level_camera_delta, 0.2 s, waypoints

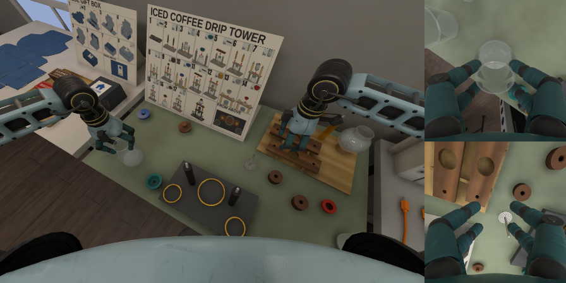R 239 444 282, 0 100 -1, -17 0 -98, 39, tips 18 -28 131, 19 28 131, -19 27 131, -19 -27 131. L -307 485 289, 0 100 0, 97 0 26, 37, tips 19 26 130, 19 -27 131, -19 -28 131, -19 27 131. Base. Head 0 58. Camera 1334, 0 85 53, 100 0 0

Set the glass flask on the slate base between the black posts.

R500500500500500500501t500500500i500501500m500500500r500500500 L523476502500499500485t500488497i500518494m500520494r500481494 B500500500 E499499
